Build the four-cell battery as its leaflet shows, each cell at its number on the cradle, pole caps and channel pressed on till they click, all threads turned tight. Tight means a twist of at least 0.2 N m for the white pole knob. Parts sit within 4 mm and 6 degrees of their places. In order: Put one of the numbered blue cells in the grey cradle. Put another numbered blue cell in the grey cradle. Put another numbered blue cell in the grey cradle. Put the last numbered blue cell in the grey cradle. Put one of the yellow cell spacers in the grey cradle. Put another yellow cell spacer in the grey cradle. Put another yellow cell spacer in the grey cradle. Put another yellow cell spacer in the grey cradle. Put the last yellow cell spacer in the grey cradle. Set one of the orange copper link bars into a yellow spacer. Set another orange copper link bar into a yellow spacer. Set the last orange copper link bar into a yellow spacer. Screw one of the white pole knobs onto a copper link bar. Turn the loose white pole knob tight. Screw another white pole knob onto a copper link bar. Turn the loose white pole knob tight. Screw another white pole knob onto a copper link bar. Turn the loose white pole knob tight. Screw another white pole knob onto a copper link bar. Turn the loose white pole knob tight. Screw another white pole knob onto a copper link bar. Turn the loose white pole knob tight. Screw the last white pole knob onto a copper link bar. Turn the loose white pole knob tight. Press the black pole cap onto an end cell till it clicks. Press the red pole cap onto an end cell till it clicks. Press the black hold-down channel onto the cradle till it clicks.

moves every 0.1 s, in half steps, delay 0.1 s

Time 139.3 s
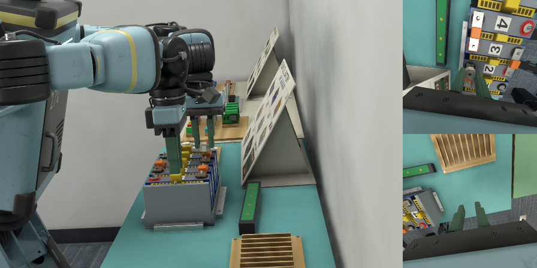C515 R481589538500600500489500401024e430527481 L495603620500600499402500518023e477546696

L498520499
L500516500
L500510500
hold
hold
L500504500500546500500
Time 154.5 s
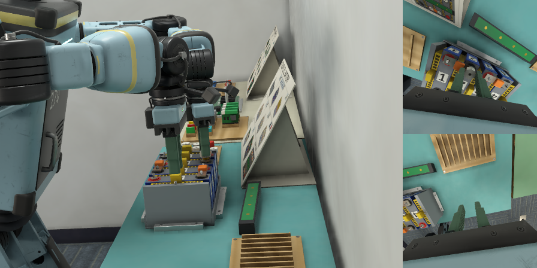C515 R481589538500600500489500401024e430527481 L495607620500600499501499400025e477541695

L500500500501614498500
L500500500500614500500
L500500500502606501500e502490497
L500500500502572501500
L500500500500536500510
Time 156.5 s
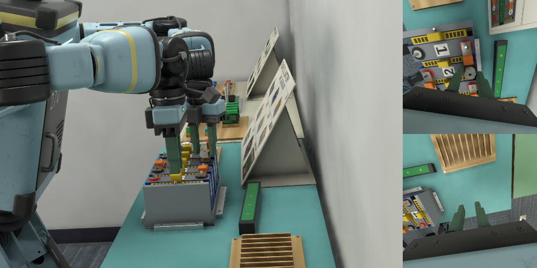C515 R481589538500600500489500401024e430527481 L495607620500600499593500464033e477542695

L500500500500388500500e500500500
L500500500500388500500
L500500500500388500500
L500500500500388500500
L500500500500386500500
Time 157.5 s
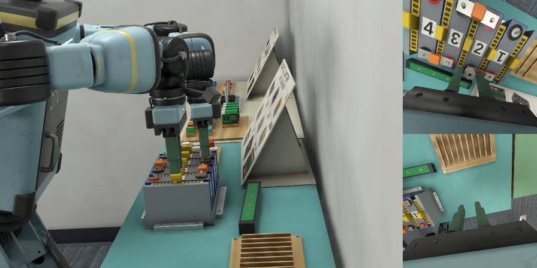C515 R481589538500600500489500401024e430527481 L495607620500600499485501599033e477545695

L500500500501386498500
L500500500498388499500
L500500500498394499487
L500500500500428500500
L500500500500464500500
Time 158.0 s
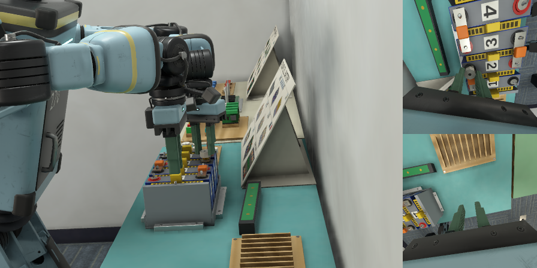C515 R481589538500600500489500401024e430527481 L495607620501600499409501541025e477546696

hold
L500500500500498500495
hold
hold
L500500500500546500500
L500500500502594501500
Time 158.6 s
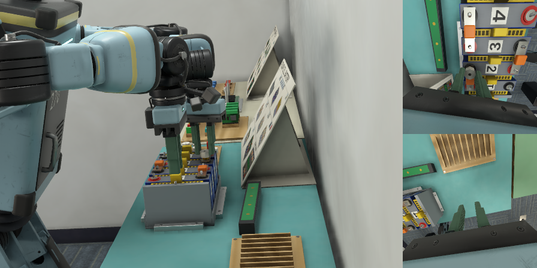C515 R481589538500600500489500401024e430527481 L495607620501600499407501537024e477547696

L500500500502612501500
L500500500500612500500
L500500500500612500500
L500500500500612500500e501486498
L500500500502612501500
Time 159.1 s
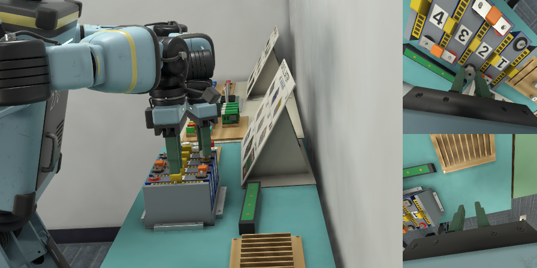C515 R481589538500600500489500401024e430527481 L495607620500600499483501599024e477545695

L500500500502614501500
L500500500500614500500
L500500500500612500500
L500500500502612501500
L500500500502614501500
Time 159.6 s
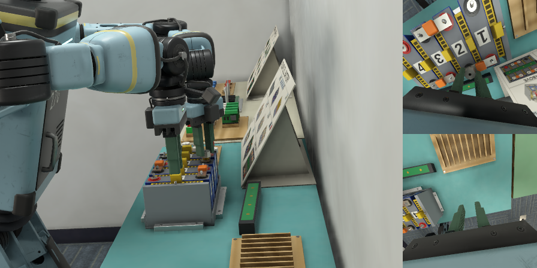C515 R481589538500600500489500401024e430527481 L495607620500600499577501564024e477543695

L500500500500612500500
L500500500500614500500
L500500500500614500500
L500500500500612500500
L500500500500612500500e501488498
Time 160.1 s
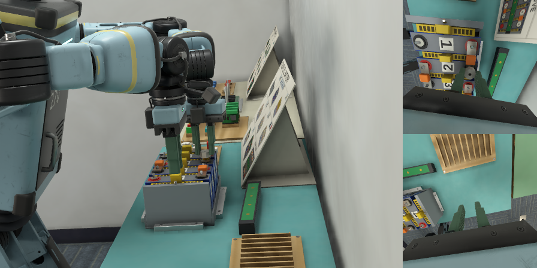C515 R481589538500600500489500401024e430527481 L495607620500600499594500465024e477542695

L500500500500612500500
L500500500500612500500
L500500500500614500500
L500500500500614500500
L500500500500614500500
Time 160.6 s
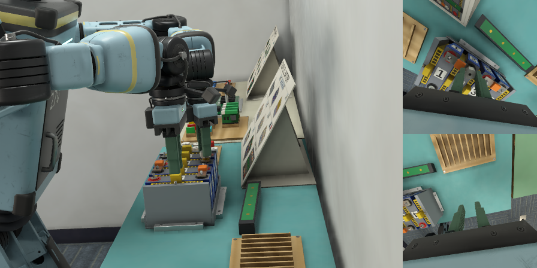C515 R481589538500600500489500401024e430527481 L495607620500600499517499401024e477540695

L500500500500614500500
L500500500500612500500
L500500500500612500500
L500500500500606500500
L500500500500574500500
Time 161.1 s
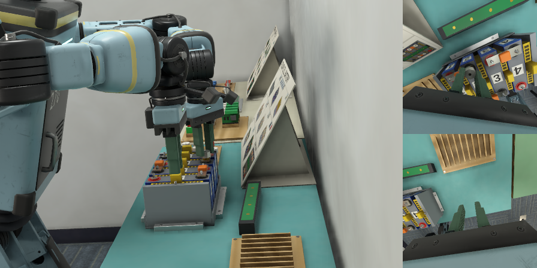C515 R481589538500600500489500401024e430527481 L495607620500600499424499435024e477540695

L500500500500536500510
L500500500500518500500
L500500500500506500500
L500500500500462500500e501494498
L500500500500416500500
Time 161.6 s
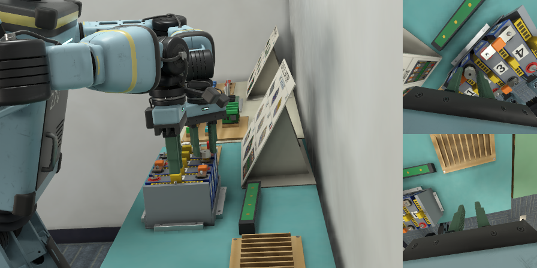C515 R481589538500600500489500401024e430527481 L495607620500600499410499456034e477540695

L500500500500394500500
L500500500500388500500
L500500500500388500500
L500500500500388500500
L500500500500390500500
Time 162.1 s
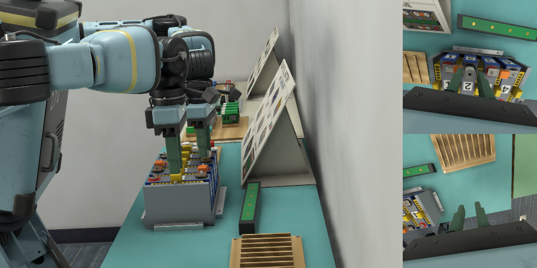C515 R481589538500600500489500401024e430527481 L495607620500600500487500401034e477540695

L500500500500388500500
L500502500500388500500e500498500
L500502500500388500500
L500500500500388500500
L500500500498390499500
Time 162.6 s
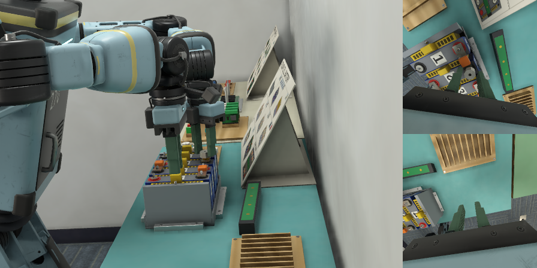C515 R481589538500600500489500401024e430527481 L495607620500600500579500438034e477541695

L500500500498390499500
L500500500500390500500
L500500500500388500500
L500500500500388500500
L500500500500390500500e500500500
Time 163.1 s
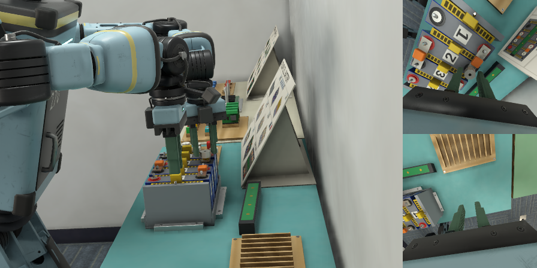C515 R481589538500600500489500401024e430527481 L495607620500600499593500536034e477543695

L500500500500388500500
L500500500500388500500
L500500500500388500500
L500500500500388500500
L500500500500388500500
